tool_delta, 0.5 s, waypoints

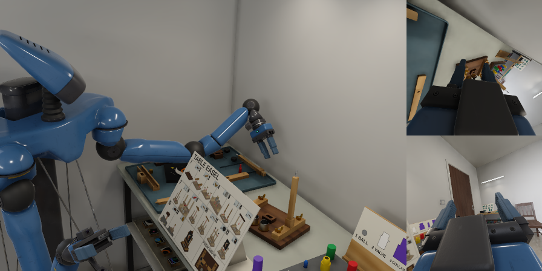R -213 662 861, 62 -59 -51, -63 0 -77, 94. L 315 781 1633, 38 72 -58, 56 -68 -48, 40. Base. Camera 943, 1 40 92, 100 -3 0

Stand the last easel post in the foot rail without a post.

R500500500 L553422486508500398500 B501500500
